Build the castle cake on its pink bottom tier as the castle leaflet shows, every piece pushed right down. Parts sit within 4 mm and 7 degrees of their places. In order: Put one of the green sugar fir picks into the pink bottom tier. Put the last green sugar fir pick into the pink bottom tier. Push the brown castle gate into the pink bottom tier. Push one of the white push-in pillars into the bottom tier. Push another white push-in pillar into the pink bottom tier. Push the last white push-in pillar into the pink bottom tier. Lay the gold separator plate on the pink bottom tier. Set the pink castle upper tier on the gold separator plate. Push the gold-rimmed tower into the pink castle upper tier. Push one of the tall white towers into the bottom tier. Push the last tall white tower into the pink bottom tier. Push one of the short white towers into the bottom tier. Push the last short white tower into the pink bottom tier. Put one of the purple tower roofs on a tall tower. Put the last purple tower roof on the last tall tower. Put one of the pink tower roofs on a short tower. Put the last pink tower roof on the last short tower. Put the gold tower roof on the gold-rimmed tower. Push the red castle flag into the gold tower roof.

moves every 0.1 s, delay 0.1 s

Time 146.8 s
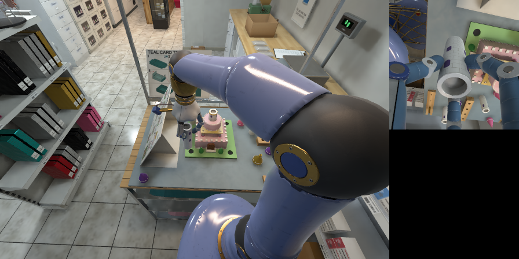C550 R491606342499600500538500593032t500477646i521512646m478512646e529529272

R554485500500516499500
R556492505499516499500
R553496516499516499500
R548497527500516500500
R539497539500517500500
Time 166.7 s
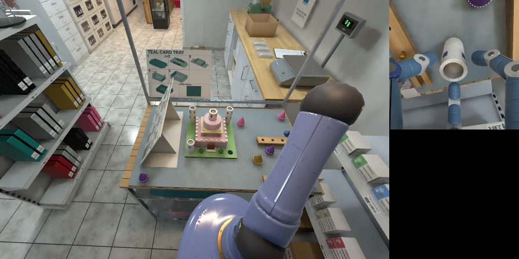C550 R618660350500600500575500567051t500467646i529517647m471517647e565550310

R499516500
R499508500
hold
hold
Rt500503500i497499500m503498500
Rt500508500i492496500m508495500
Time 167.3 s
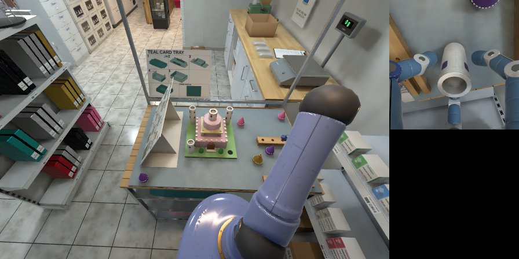C550 R618666349500600500575500567051t500467646i529517647m471517647e567552312

Rt500512500i489494500m510494500
R500500500t500503500i496497499m504497499
Rt500507498i491494496m510494496
Rt500511495i486492493m515491493
Rt500514494i484491492m516491492
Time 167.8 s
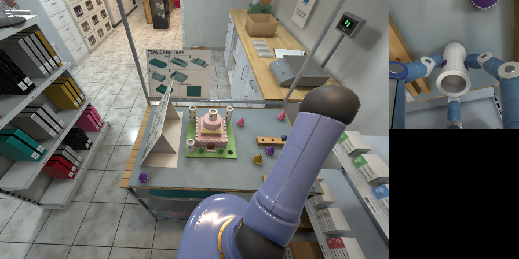C550 R618666349500600500575500567034t500475646i522512646m479512646e567552312

Ri485492493
Rt500512495
hold
hold
R500490500
R500478500500499500500
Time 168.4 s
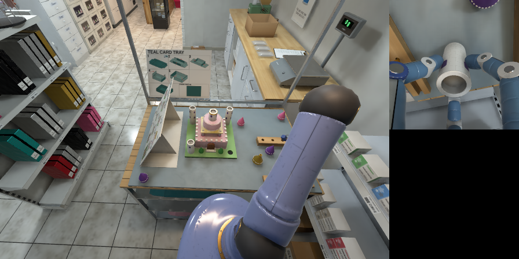C550 R618666349500600500575500567032t500476646i521512646m480512646e567552312

R498464500500494500500
R494455502499489500500
R483452504499483500500
R471457506499479500500
R457472508499476500500
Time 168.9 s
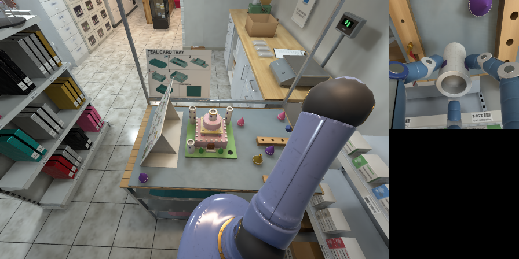C550 R613645351500600500561500580032t500476646i521512646m480512646e561544305

R448488511499474501500
R445502512498472501500
R446510511498471501500
R446513511499472501500
R445514511499472501500
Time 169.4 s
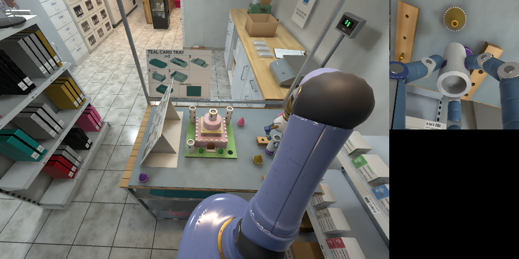C550 R586643356501600498515502599032t500476646i521512646m480512646e550538298

R445514512499472501500m514490493
R446513512499473501500
R446513512500475502500
R448514511500478502500
R456517509500482501500
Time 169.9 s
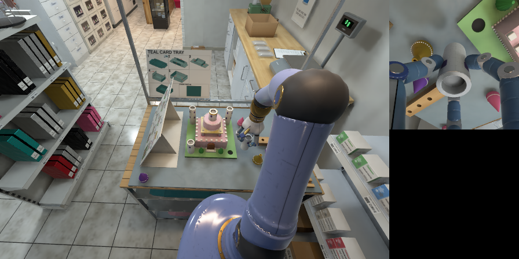C550 R557650362500600497467503594032t500476646i521512646m479512646e543538300

R468520507500487501500
R482519503500492501500
R494514501
R499508500500499500500
hold
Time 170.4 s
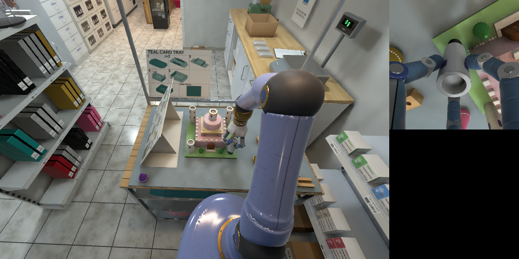C550 R546659364500600497451503587032t500476646i521512646m479512646e540541307

hold
hold
R500503498
R500507497501500501500
R500508498
R500506499
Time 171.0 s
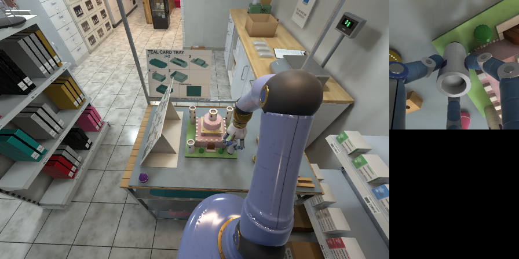C550 R546661364500600497451502587032t500476646i521512646m479512646e540542307

R500506500
R500506500
R500507500t500513495i486491494
R500507500
R500505500
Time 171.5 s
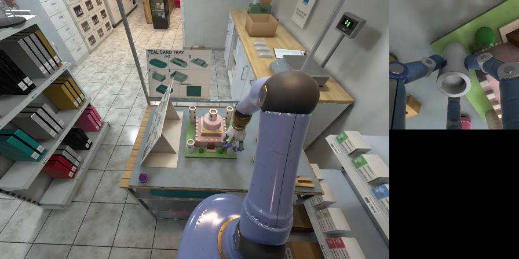C550 R545665364500600497451502587032t500476646i521512646m479512646e540543309

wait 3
Rt500510496i490493495m511493495
Rt500503499i496498499m504498499
Rt500499500i501500500m499500500
Rt500499500i501501500m499501500
Rt500498500i502501500m498501500
Rt500498500i502501500m498501500
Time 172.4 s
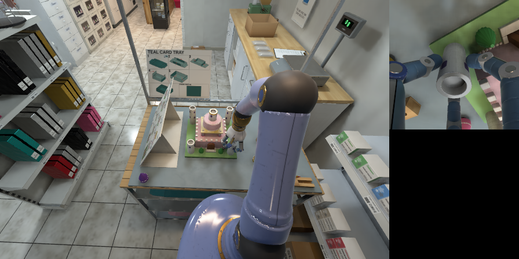C550 R545666364500600498451502587036t500474646i523513646m478513646e540543310

Rt500495500i504502500m495502500
R500499500i504502500m496502500
Rm497502500
hold
Rm499501500
hold
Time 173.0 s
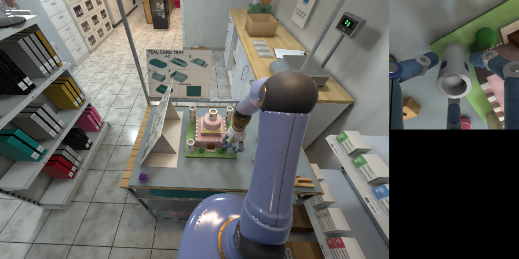C550 R545666364500600498451502587047t500469646i527515646m473515646e540543310

hold
R500490499
R500479499t500496500i503502500m497502500
R497465497t500494500i505503500m495503500
R491458493500501500500
R478466483500502500500
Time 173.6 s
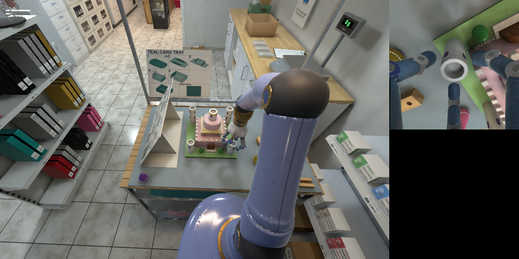C550 R544653362500600498452501587056t500464646i531518646m469518646e539538301

R465480473501503500500
R458492467501504500500
R455499464501504501500
R454503464501504501500
R454504466501504501500
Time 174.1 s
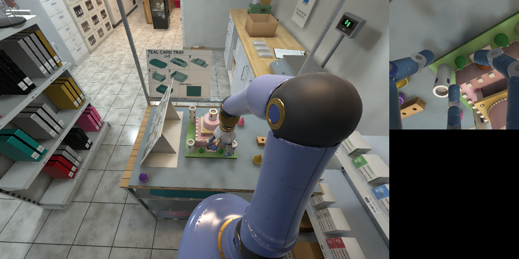C550 R525648347500600501457499590058t500463646i532518646m468519646e534532287

R452504468501504501500
R450503472501504501500
R449503476501504501500
R447503479501505501500
R445504482501505501500
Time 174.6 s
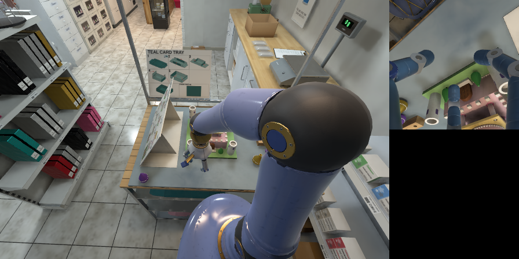C550 R499650332500600504464496593058t500463646i532518646m468519646e529530279

R444504486501504502500
R443503491502504502500
R443503495502504501500
R441503497502504501500
R441503499501504502500
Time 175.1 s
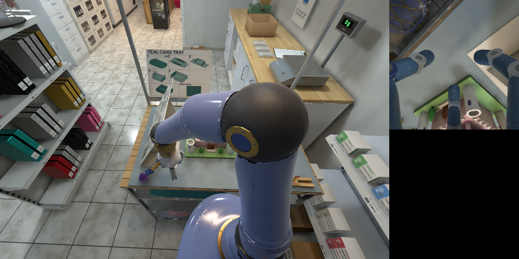C550 R470651326499600507472493596058t500463646i532518646m468519646e518533284

R443503500502504502500
R444504499502504502500
R446507499502503502500
R453510500501502501500
R469515500501501501500
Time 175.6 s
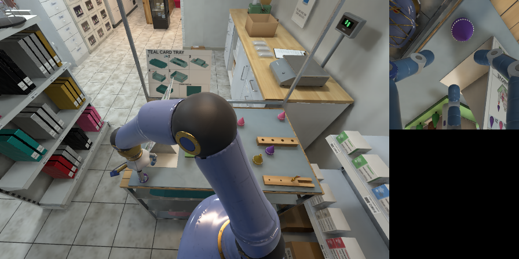C550 R441654325498600509478491597058t500463646i532518646m468519646e501541290

R486517501
R497511501
R500504501
hold
hold
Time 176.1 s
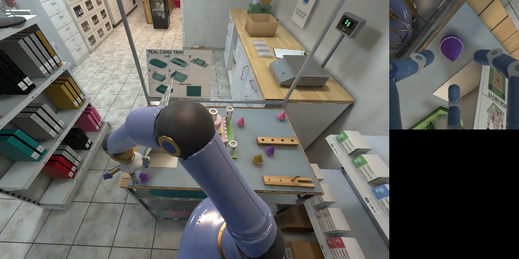C550 R435660325498599510479490597058t500463646i532518646m468519646e494546292

R501507501
R501514502
R501522502
R500525501
R500527500
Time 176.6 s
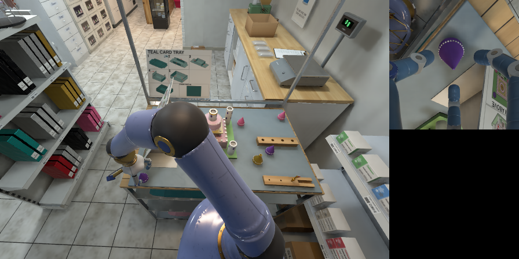C550 R435668326498599510479490597058t500463646i532518646m468519646e490550294

R500526500
R500523500
R501517500
R501509500
hold
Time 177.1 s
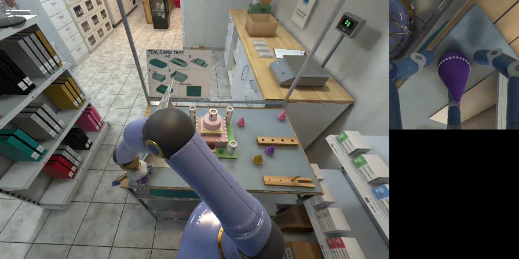C550 R435678326498599510479490597058t500463646i532518646m468519646e486555297

hold
Rt500502500i498499500m502499500
Rt500507500i493496500m507496500
Rt500511500i490495500m510494500
Rt500508500i493496500m507496500
Rt500503500i496498499m505497499
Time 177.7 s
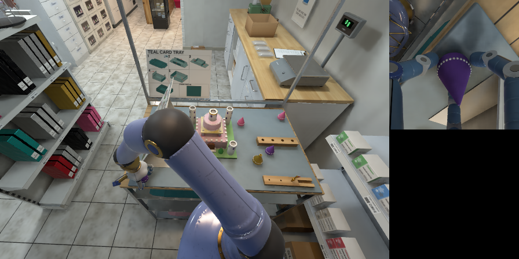C550 R435678326498599510479490597043t500471646i526515646m474515647e486555297

Rt500505498i492495497m509495497
Rt500509496i487492494m513492494
Rt500510496
Rm512494495
Rt500509497i488494496
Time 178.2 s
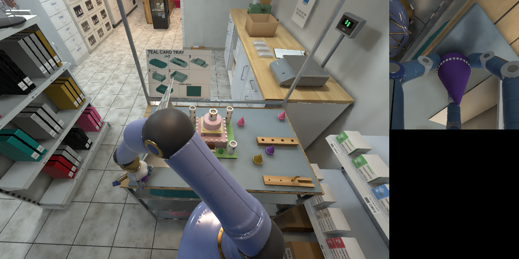C550 R435678326498599510479490597040t500472646i524514646m476513646e486555297

hold
hold
R500491500
R500479500
R500465500500501500500
R500455500
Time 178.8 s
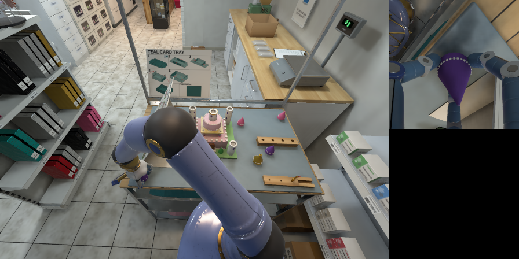C550 R435673326498599510479490597040t500472646i524514646m476514646e489551295

R500448500
R500446500
R500444500
R500444501499501499500
R501445501
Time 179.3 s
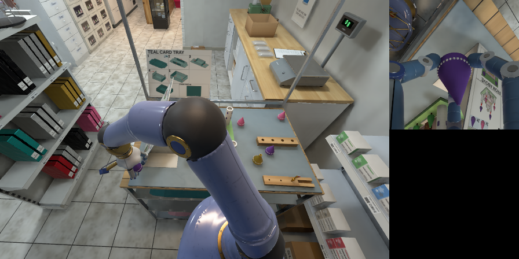C550 R435647326497599510480489597040t500472646i524514646m476514646e499542289

R502445503
R506447509500501500500
R510449516
R516456526499501499500
R522465534499501499500
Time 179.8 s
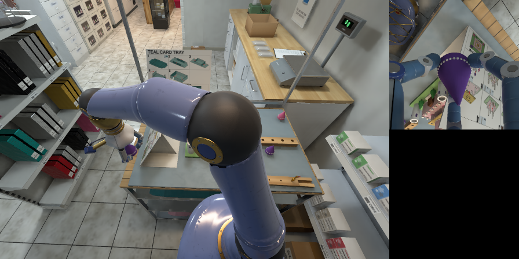C550 R438616331497599510481490598040t500472646i524514646m476514646e508536285

R526476541i488493495m511493496
R529484545500501499500
R530491547
R530495548500501500500
R530496547500501500500
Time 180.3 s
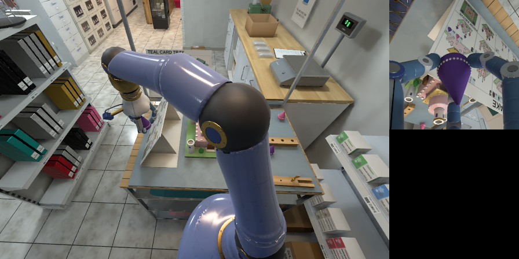C550 R451607351498600509483491598040t500472646i524514646m476513646e511537290

R530496546
R530495547501501500500
R530495546500502500500
R530495547
R530496547
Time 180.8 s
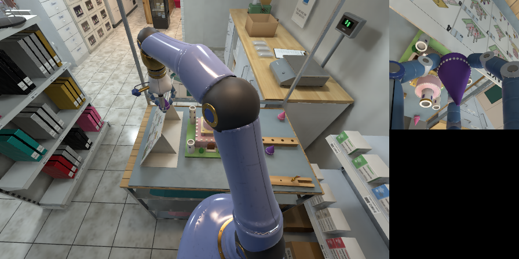C550 R466604376498600508485492598040t500472646i524514646m476513646e513543303

R530496547
R530497546501501499500
R533502542
R536510538
R533523532501501500500
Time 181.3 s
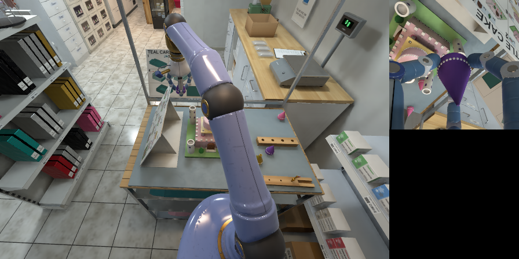C550 R483603400499600508486492599040t500472646i524514646m476513646e514558322

R524536528i489492496
R513546524500501500500
R505549521
R499547516
R497543512
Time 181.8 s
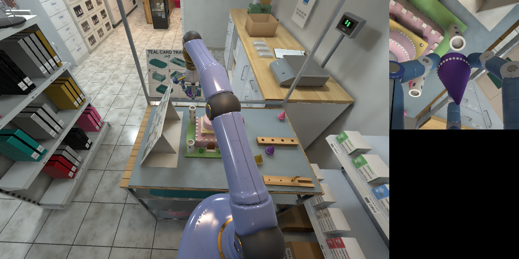C550 R494622415499600507487492599040t500472646i524513646m476513646e517573333

R497534507
R499524503
R500515500
R500510500
R500505500
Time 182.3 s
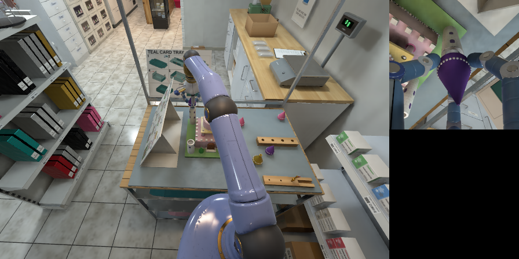C550 R493639418499600508487492599040t500472646i524513646m476513646e517577335

R500501500
R500499500
hold
R500500500
R501503501
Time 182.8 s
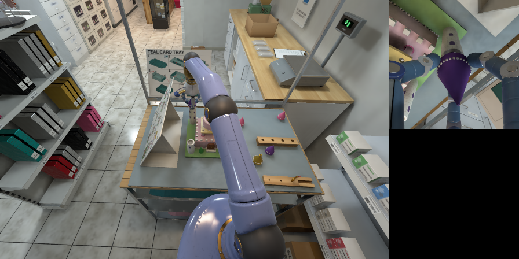C550 R493640418499600508487492599040t500472646i524513646m476513646e517577335

R502507502
R501508502
R500506500
R500506499
R501506500
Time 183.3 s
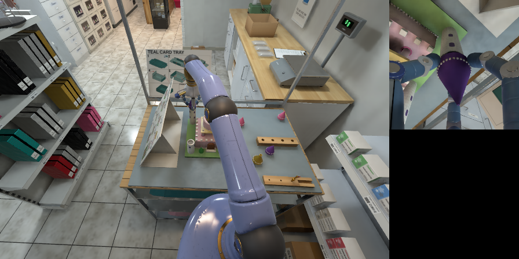C550 R493644419499600508487492599040t500472646i524513646m476513646e517578335

R501507500
R500507500
R500505500
hold
R500502500
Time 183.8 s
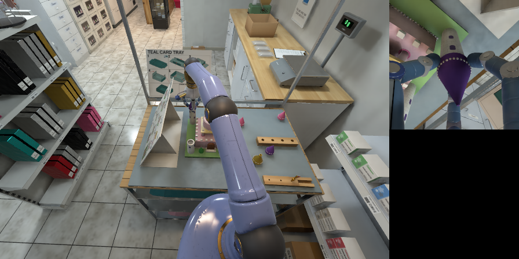C550 R493646419499600508487491599040t500471646i524514646m476513646e517578336

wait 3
Rt500507498i491495497m508495497
Rt500502499i497498499m503498499
Rt500499500i501500500m499500500
Rt500499500i501501500m499501500
Rt500498500i502501500m498501500
Rt500498500i502501500m498501500
Rt500496500i503502500m497502500
Ri503502500m496502500
Ri503502500m497502500
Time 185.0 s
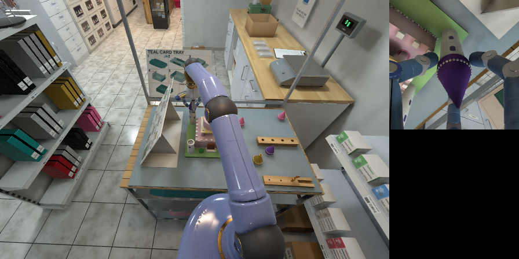C550 R493647419499600508487492599047t500468646i527515646m473515646e517579336

Rt500498500m498502500
hold
hold
hold
R500490500
R500479499
